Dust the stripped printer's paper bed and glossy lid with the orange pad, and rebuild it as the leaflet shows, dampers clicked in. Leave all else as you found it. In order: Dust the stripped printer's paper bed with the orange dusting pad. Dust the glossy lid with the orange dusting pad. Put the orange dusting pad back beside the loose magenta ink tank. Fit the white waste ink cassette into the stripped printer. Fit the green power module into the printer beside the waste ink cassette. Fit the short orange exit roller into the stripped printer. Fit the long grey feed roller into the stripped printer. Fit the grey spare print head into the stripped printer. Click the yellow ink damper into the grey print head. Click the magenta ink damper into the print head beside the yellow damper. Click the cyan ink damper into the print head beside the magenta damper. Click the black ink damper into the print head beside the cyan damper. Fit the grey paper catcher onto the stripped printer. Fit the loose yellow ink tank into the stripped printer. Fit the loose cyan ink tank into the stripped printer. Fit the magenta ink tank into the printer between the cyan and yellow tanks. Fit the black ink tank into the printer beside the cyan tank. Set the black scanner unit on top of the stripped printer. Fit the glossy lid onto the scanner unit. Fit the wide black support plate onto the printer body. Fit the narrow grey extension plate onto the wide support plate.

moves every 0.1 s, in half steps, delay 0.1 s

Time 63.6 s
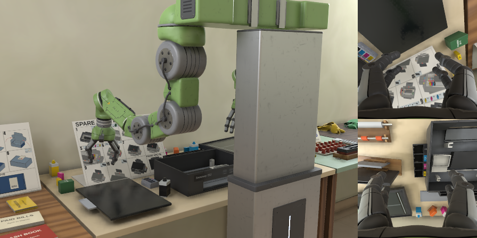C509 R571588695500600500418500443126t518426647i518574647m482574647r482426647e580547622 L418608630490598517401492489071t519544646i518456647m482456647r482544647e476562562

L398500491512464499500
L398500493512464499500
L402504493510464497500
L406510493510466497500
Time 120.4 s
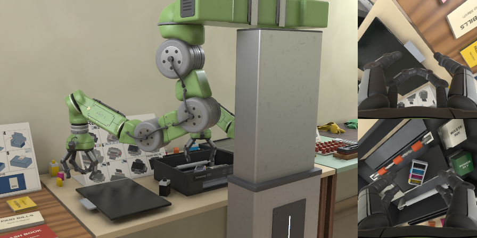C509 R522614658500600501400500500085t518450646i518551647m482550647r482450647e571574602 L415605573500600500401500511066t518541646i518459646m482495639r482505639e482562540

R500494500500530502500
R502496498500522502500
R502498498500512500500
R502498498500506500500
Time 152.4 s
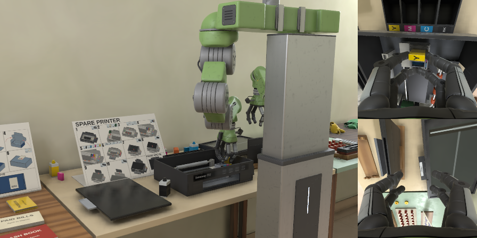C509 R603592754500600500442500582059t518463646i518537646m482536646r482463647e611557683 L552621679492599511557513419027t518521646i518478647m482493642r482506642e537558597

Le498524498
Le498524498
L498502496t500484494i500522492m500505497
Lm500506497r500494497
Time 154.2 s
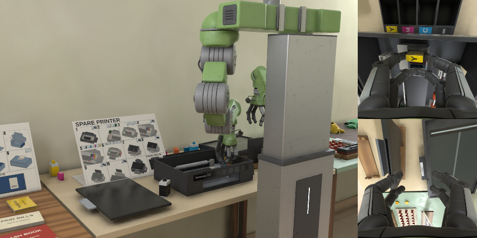C509 R603591754500600500442500582059t518463646i518537646m482536646r482463647e611557683 L552623678495599515557515419024t518516643i518476646m482495641r482504641e536561595

L493538493
L494528495
L494516497
L494504499
L496494500
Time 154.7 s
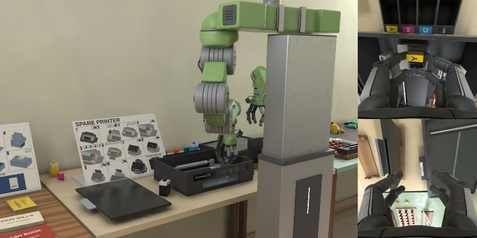C509 R603591754500600500442500582059t518463646i518537646m482536646r482463647e611557683 L552623678494599513557514419025t518517644i518477646m482495641r482504641e536561596

L498490500
L498488498
hold
Le502504504
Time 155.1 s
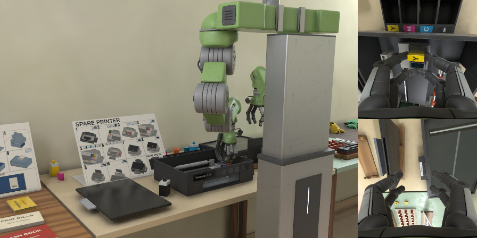C509 R603591754500600500442500582059t518463646i518537646m482536646r482463647e611556683 L552621678493599511557513419025t519518645i518478646m482495641r482504641e537560597

hold
Lt500463478i500553464
hold
hold
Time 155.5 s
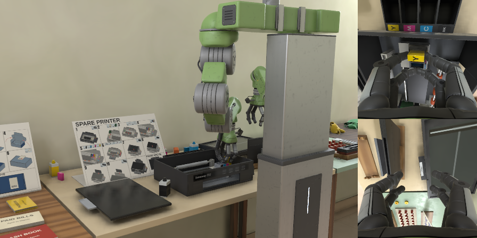C509 R603591754500600500442500582059t518463646i518537646m482536646r482463647e611556683 L552621678493599511557513419025t519518645i518478646m482495641r482504641e537560597

L500504498t500471485i500543476m500527482r500474482
L500508498t500490496i500517495m500510495r500490495
Lt500501500i500500501m500500501r500500501
L500502498t500501500i500499500m500499500r500501500
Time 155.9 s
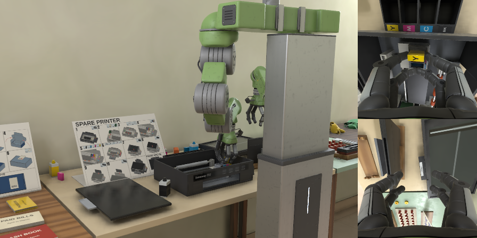C509 R603591754500600500442500582059t518463646i518537646m482536646r482463647e611556683 L552622679493599511557514419027t519520645i518476647m482493642r482505642e537561597

Lt500501500i500499500m500499500r500501500
Lt500501500i500499499m500499499r500501499
Lt500505500i500495499m500493501r500508501
Lt500513500i500490499m500482503r500520503
L498500498t500510501i500492500m500481504r500520504
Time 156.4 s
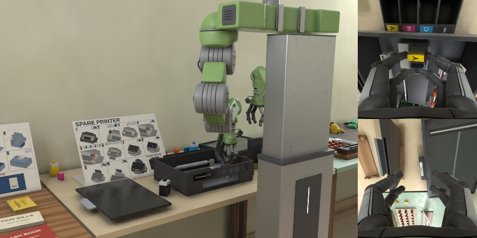C509 R603592754500600500442500582059t518463646i518537646m482536646r482463647e611557683 L552622679493599512557514419033t519523645i518474647m482490642r482508642e537561597

Lt500504501i500497500m500485503r500516503
Li500501500m500492502r500509502
Lm500496501
L500498498m500497500
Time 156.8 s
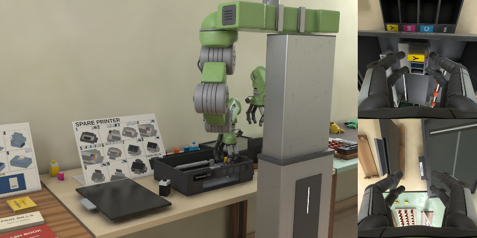C509 R603592754500600500442500582059t518463646i518537646m482536646r482463647e611557683 L552622679493599511557514419048t519531646i518467646m482471646r482530646e537561597

L500488496
L502476496m500499500r500501500
L503460494
L503452494
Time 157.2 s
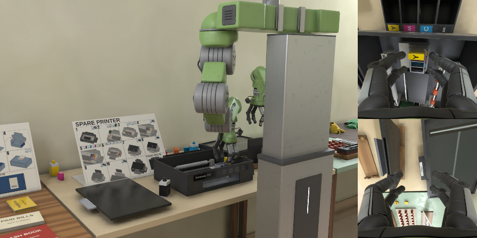C509 R603592754500600500442500582059t518463646i518537646m482536646r482463647e611557683 L552619678493599512557514419047t519531646i518468646m482469646r482531646e537559596

L501460494
L500472496
L498484498
L500490498
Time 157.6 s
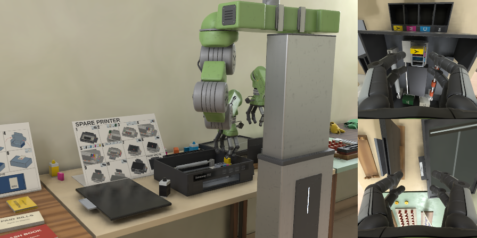C509 R603592754500600500442500582059t518463646i518537646m482536646r482463647e611557683 L552612678493599512557514419047t519531646i518468646m482469646r482531646e537557596

L498496498
hold
hold
hold
B502503500
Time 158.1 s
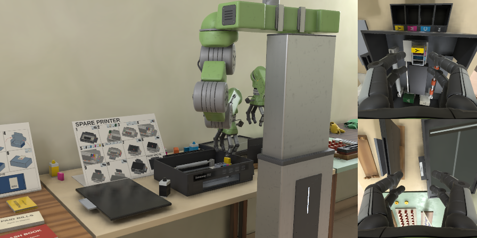C509 R603592754500600500442500582059t518463646i518537646m482536646r482463647e611557683 L552611678493599511557514419047t519531646i518468646m482469646r482531646e537556596

B506511500
B513524500
B520537500
B526548501
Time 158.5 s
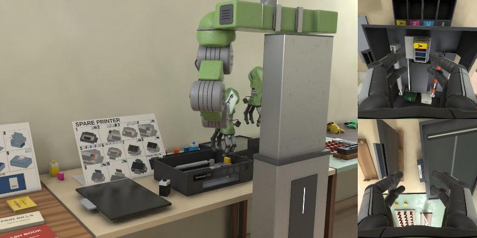C509 R595592753499600500442500582059t518463646i518537646m482536646r482463647e601556682 L544611677492599511557514419047t519531646i518468646m482469646r482531646e527556595

B530554501
B532557501
L502500500 B531555501
B527550501
